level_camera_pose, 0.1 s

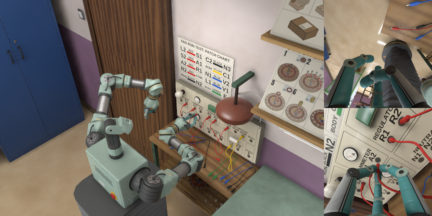R 106 1331 1540, 76 0 66, 0 100 0, 6, tips 0 -11 146, 10 6 146, -9 5 146. L -178 1321 1562, -26 97 1, 97 26 0, 29, tips 0 -28 102, 17 -10 147, -17 -9 146. Base. Camera 1551, -4 63 78, 100 7 0
R527833635576500566500600500006t500500500i500500500m500500500 L456830640474597501597526500029t500500500i500500500m500500500 B500500500

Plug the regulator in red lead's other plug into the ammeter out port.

R528833636576500565500600500000t500514492i480489487m519489487 L456830640475597501597525500029t500500499i501500499m499500499
